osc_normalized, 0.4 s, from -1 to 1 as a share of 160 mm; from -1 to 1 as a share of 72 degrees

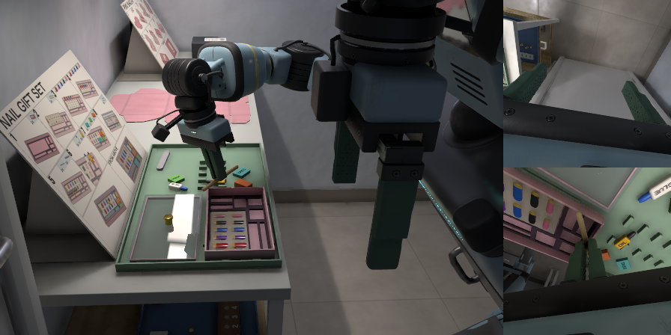R 511 -283 71, -26 -1 -97, 64 -75 -16, 6. L 387 261 333, 0 0 -100, 0 100 0, 110. Base. Camera 494 582 536, -5 -88 -46, -100 5 2

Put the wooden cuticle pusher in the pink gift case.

[-0.328, 0.659, -0.134, 0.190, 0.176, 0.461, 1.00, 0.000, 0.000, 0.000, 0.000, 0.000, 0.000, -1.00, 0.000, 0.000, 0.000]
